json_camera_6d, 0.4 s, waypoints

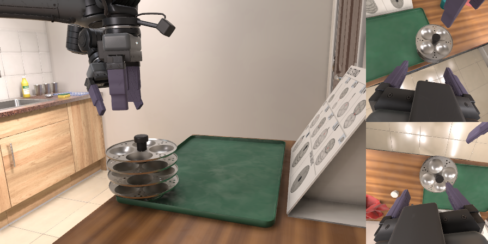R -110 -45 574, 3 98 22, 8 -22 97, 94. L -159 -41 739, 41 86 -29, -78 17 -60, 94. Base. Camera 308, -4 -97 -22
{"right": {"position": [-0.110, -0.045, 0.574], "rotation": [-0.996, 0.015, 0.088, 0.083, -0.220, 0.972], "gripper": 0.094}, "left": {"position": [-0.159, -0.041, 0.739], "rotation": [0.474, -0.475, -0.742, -0.779, 0.167, -0.605], "gripper": 0.094}, "base": [0.000, 0.000, 0.000]}

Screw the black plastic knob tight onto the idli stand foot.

{"done": true}
